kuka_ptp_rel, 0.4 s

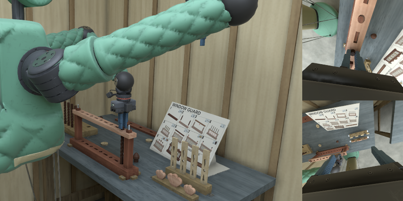R joints 126 47 -102 104 -63 98 -123, 707 -219 623, 0 0 -100, 0 -100 0, 110. L joints 102 26 -112 131 87 -70 14, 505 -19 229, 0 0 -100, 100 0 0, 14. Torso joints 772. Base. Camera -320 -1099 666, 66 72 -22, 74 -67 5

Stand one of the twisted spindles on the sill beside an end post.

L: PTP_REL {A1 -0.46, A2 -0.14, A3 -0.30, A4 -0.19, A5 -0.60, A6 0.16, A7 0.10}
L: GRIP(0.5)
